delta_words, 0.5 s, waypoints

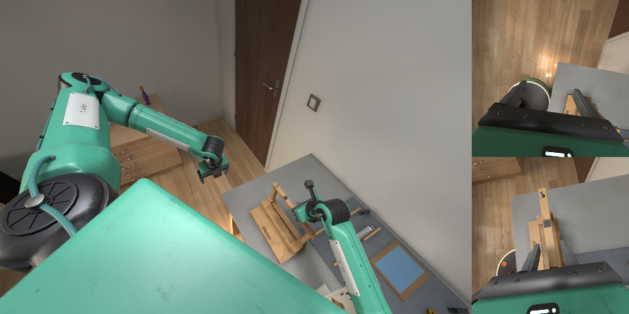R 244 681 294, -22 87 44, 89 -1 46, 42. L -95 622 411, -9 98 15, 89 1 46, 97. Base. Head 32 50. Camera 934, 0 77 64, 100 0 0

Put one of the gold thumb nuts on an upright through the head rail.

R left 5 up 45 near 27 tipaway 3 ccw 1 tipleft 4 L right 1 tipaway 0 B500500500
